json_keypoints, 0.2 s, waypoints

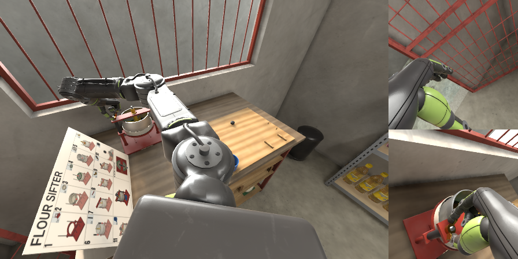R 517 -587 217, 1 0 -100, -21 -98 0, 5, tips 2 32 122, 17 61 125, 7 43 70, -10 41 62, -21 39 56. L 375 342 416, 1 0 -100, -98 -17 -1, 96, tips 15 12 123, 21 -106 124, 4 -106 125, -13 -107 122, -28 -104 102. Base. Head -81 42. Camera 36 -84 641, 11 -73 -67, -99 -15 0
{"right": {"points": [515.9, -586.0, 337.0, 519.6, -574.5, 217.0, 514.5, -598.6, 217.1], "thumb": [2.2, 32.2, 121.9], "index": [17.5, 60.6, 125.0], "middle": [6.6, 43.2, 70.3], "ring": [-9.9, 40.6, 62.3], "little": [-21.1, 39.4, 56.5]}, "left": {"points": [373.4, 342.4, 535.8, 317.7, 332.2, 415.1, 431.9, 352.5, 416.4], "thumb": [15.0, 12.0, 123.1], "index": [21.1, -105.7, 124.2], "middle": [4.0, -106.2, 125.3], "ring": [-12.5, -106.9, 121.5], "little": [-28.1, -104.4, 102.2]}, "base": [0.0, 0.0, 0.000], "head": [-1.422, 0.732]}

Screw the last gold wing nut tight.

{"right": {"points": [515.9, -584.4, 337.4, 518.3, -570.4, 217.4, 515.6, -599.0, 217.4], "thumb": [13.7, 29.2, 123.9], "index": [16.0, 64.6, 125.0], "middle": [6.6, 43.2, 72.0], "ring": [-10.0, 40.6, 63.5], "little": [-21.2, 39.5, 57.9]}, "left": {"points": [373.6, 343.3, 535.6, 317.9, 332.9, 415.0, 432.1, 353.1, 416.2]}, "base": [-0.1, 0.1, 0.001], "head": [-1.420, 0.732]}
